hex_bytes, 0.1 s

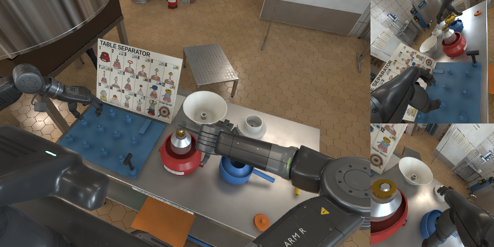R 109 662 411, 1 100 2, 47 -2 88, 96, tips 15 -36 106, 21 130 107, 4 130 108, -12 131 104, -30 124 84. L -349 616 511, 0 100 1, -92 0 -38, 42, tips 15 -18 125, 23 -75 126, 6 -75 125, -10 -40 66, -22 -39 59. Base. Camera 810, 1 79 61, 100 -1 0

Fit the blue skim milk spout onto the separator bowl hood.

7AD80882A80680F71B0008008008008008008008008008008008008008008008008008008008008008008F2800800800800800800800800800800800800800800800800800800
